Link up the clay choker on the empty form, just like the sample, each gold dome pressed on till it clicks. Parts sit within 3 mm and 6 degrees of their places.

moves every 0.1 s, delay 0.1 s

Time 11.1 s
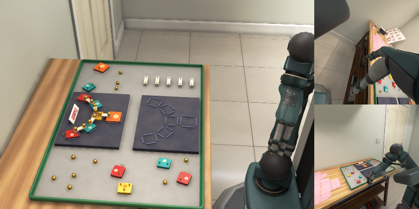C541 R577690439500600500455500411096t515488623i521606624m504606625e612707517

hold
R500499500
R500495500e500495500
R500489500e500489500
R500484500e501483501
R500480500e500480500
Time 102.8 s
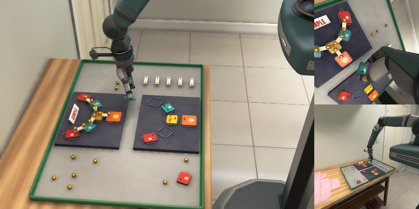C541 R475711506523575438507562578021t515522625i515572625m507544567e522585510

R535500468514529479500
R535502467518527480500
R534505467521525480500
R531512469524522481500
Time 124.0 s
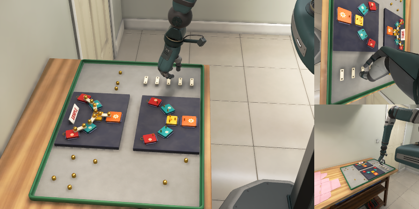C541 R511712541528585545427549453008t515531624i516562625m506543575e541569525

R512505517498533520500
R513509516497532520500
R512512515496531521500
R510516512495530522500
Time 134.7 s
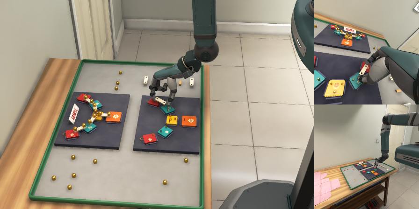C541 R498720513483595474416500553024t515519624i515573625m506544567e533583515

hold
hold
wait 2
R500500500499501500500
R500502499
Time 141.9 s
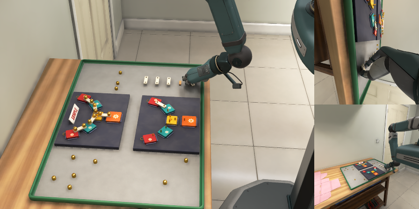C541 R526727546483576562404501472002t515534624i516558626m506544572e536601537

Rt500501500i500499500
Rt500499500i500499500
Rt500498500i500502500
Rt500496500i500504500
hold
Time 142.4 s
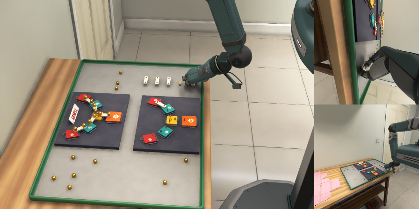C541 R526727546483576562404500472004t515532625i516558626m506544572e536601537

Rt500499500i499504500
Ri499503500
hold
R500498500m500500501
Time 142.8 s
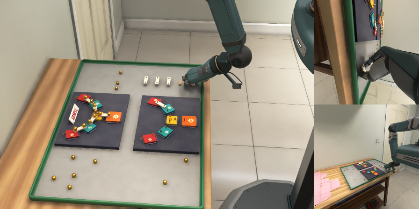C541 R526727546483576562404500473008t515530624i515562626m506544572e536601537

R500494500m500500502
R500490500i500500499
R500489500
R500491500
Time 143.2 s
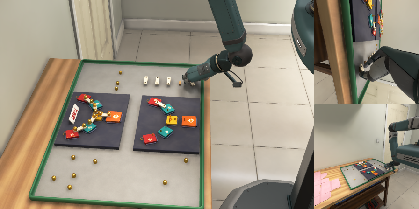C541 R527725546483576562404501473008t515530624i515563626m506544574e536599537

R500495500
hold
Ri500500501
hold
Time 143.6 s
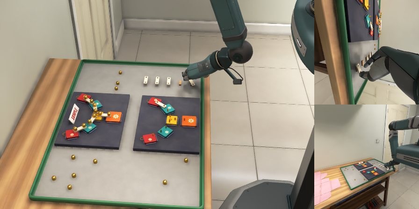C541 R526723546483576562404500472008t515530624i515563625m506544574e537596536

R500499501494505499500t500488500i500513500
R499497502485512497500t500485500i500515500
R498495504478519496500
R499495504476522497500
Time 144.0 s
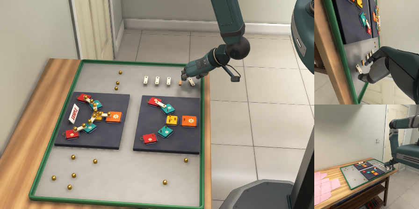C541 R526723547491584553401500483025t515520625i515575626m506544574e538592537

R500496503477524499500
R501497503479525501500
R502498504480526503500
R502498504481527505500
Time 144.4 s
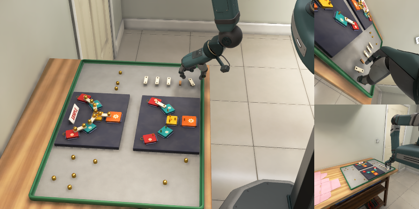C541 R527722547504597524402500517030t515516624i515578626m506544574e541583539

R503499504482527506500
R503499503483527508500
R504499503484527510500
R505500503485527511500
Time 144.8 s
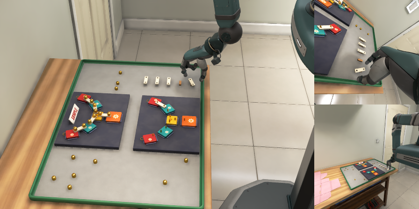C541 R528721547499600498415500553030t515516624i515578626m506544574e543581542

R506501502486527513500
R506501501487526515500
R507501501488525517500
R507501501488525519500
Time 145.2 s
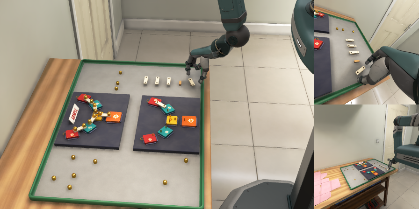C541 R529721547476596483441500581030t515516624i515578626m506544574e544585546

R507502500489523521500
R508503500490521523500
R507503499493516519500
R504501500496508510500
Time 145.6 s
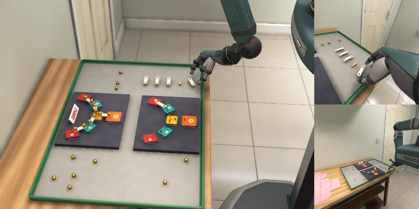C541 R531722547444581482470500595030t515516624i515578626m506544574e544597549

R501500500499502503500
hold
R500500500
hold
hold
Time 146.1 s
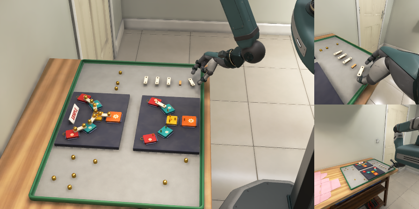C541 R531721547439578483473500596030t515516624i515578626m506544574e544602549

hold
R492505502
R486511504500499501500
R489515503
R496515501500499500500
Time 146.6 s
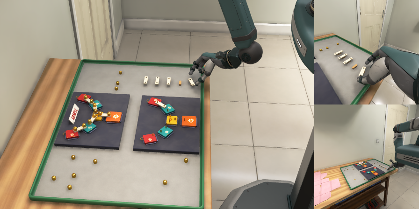C541 R528723548439577483473500596030t515516624i515578626m506544574e543603549

R500509500
hold
hold
Rt500506500i500494500
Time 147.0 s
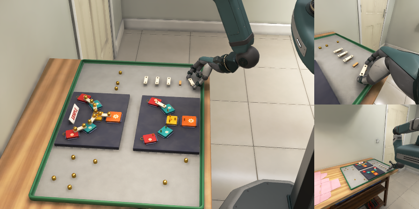C541 R527727548439577482472500596030t515516624i515578626m506544574e543607548

hold
Ri500494500
Rt500501500i500498500
R500500500501499499500t500502499i500497499m500500499
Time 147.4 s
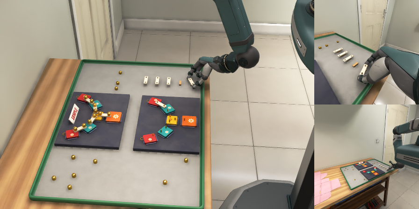C541 R527727548439577482472500596025t515519625i515574626m506544574e543607548

R498500501503495494500
R497499501504491488500m500500498
R497498500506488485500t499502500i500498500
R497498500507486484500
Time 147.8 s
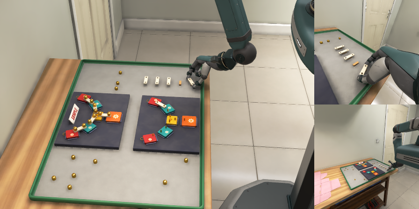C541 R527727548449584481464500593025t516519624i515573625m506544572e543603548

R497498500508484484500
R497499499508483485500
R497499498509481486500
R497499498510479486500
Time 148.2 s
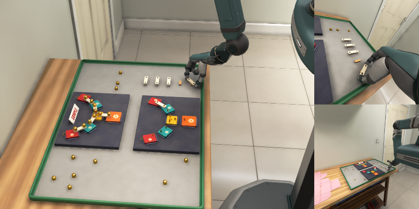C541 R527727548473595482444499583025t516519624i515573626m506544572e543594547

R497499498511478487500
R497499499511479489500
R498500499507486493500
R498500500503494497500
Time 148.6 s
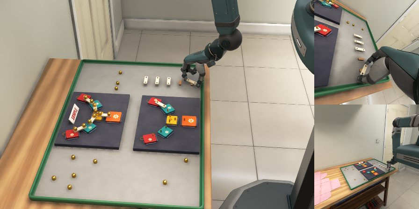C541 R527727548494600492422500563025t515519624i515573626m506544572e542588544

hold
hold
R500500499
Rt500501500i500499500
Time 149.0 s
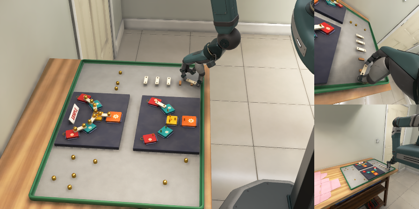C541 R526727548495600493420500561025t515519624i515573626m506544572e542588544

Rt500499500i500501500
Rt500497500i500503500
hold
hold
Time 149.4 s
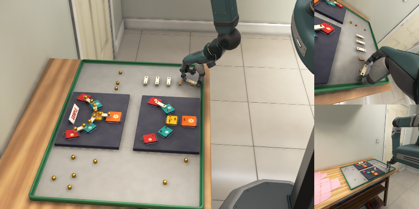C541 R526727548495600493420500561027t515517624i515575626m506544572e542588544

Rt500501500i500501500m500500501
Rt500501500m500500502
R500500501
hold
Rm500500501
hold
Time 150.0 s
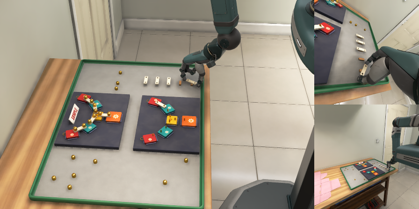C541 R526727548495600493421500561028t515517624i515576626m506543574e542588544

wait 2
Rt500505500i500494500
hold
Rt500505500i500494500
Rt500502499i500497499
Rt500505499i501494499m500500497
hold
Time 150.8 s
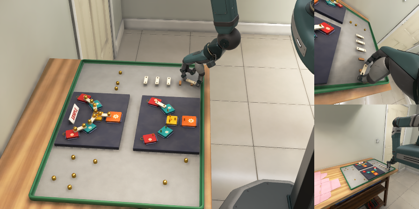C541 R526727548495600493421500561024t515519624i515573626m506543574e542588544

R500495499t501506499i501494499m500500497
R500485498m500500497
R498478490500497500500
R494475475500493500500m500500497
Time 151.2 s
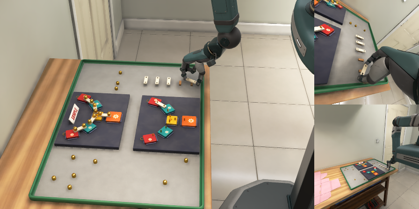C541 R526725547495600493420500561024t515519624i515572625m506544571e543585543

R490479461500489500500
R487486451500486500500m500500497
R486493446500484500500
R486498444500483500500
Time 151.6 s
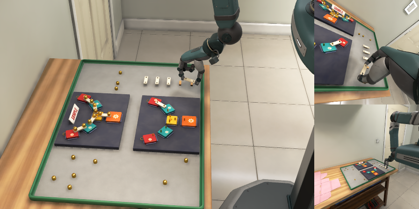C541 R523716534496600493413500549024t516519624i515572625m506544568e540577532

R486499444499484501500
R486500443499484501500
R486501444499484500500
R487502447499485500500
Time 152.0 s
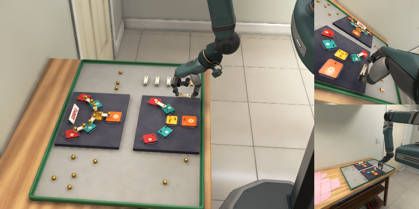C541 R518716512497600492404500528024t516519624i515572625m507544566e535576514

R490506457499488500500
R494512472499493500500
R497512486499496500500
R499507494
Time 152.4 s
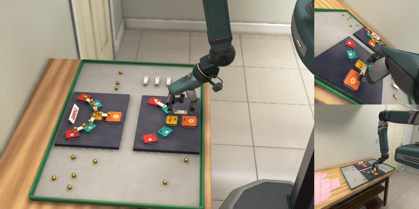C541 R514718495499600491401500511024t516519624i515572625m507544566e533579500

R500502498
hold
hold
R500500500500500500500
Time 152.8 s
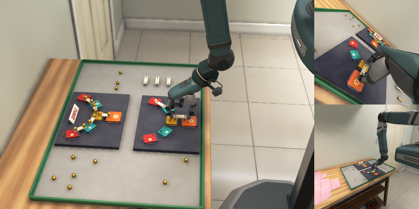C541 R513720494499600491400500510024t516519624i515572625m507544566e532580499

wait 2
R500501501
R500502501
R499503501501499500500
R499504501
R500504500500500500500
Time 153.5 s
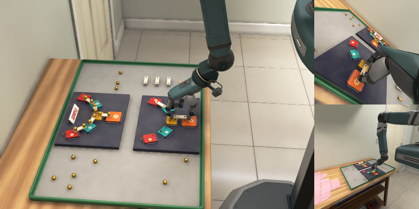C541 R513721494499600491400500509024t516519624i515572625m507544566e532581499

R500504500
hold
hold
Rt500504500i500496500
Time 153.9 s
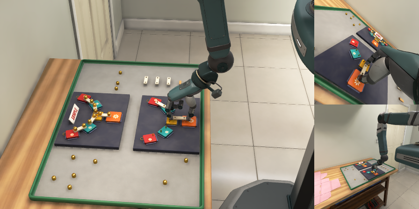C541 R513722494499600491400500509024t515519624i515572625m506544566e532583499

Rt500501500i500499500
Rt500499500i500501500
Rt500498500i500503500
Rt500498500
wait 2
R500497500
R501492500i500502500
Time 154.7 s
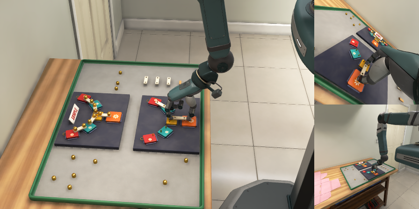C541 R513722494499600491400500509027t515517624i515574625m506544566e532583499

R504488500i500502500m500500502
R506488500t500501500m500500505
R505492500m500500506
Rm500500505
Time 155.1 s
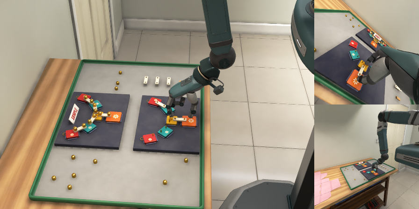C541 R514718494499600491400500509028t515516624i515576625m506543568e533579499

Rm500500503
Rm500500502
R500500502t500506500i500494500
R496498514502500500500t500512500i500488500
R491495528505501501500i500488500
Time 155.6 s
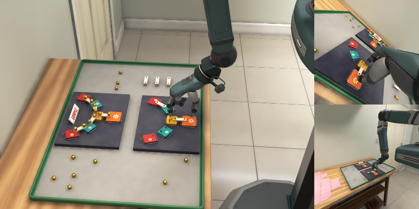C541 R515717494499600492400500509026t515518624i515575625m506543574e533578499

R487496542507502501500t500505499i500494499
R485498550508502500500t502522493i503478492m500500498
R483500555509502499500t500504499i501494499m499500500
R482500556509502499500t502521493i504479492m500500498
